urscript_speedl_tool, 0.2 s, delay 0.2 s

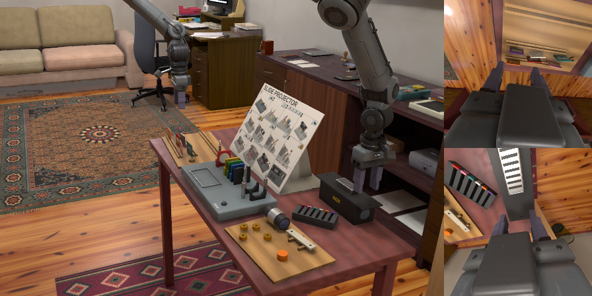R 417 596 1141, 0 100 0, 92 0 39, 47. L -168 547 1761, 0 100 0, 29 0 -96, 59. Base. Camera 718, 0 39 92, 100 -1 0

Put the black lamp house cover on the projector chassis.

speedl(in_tool([0.169, 0.007, 0.014, -0.01, -0.01, -0.04]), a=5) # right
rq_move(127) # right
speedl(in_tool([0.000, 0.000, 0.000, 0.00, 0.00, 0.00]), a=5) # left
rq_move(94) # left
set_base([0.000, 0.000, 0.00])
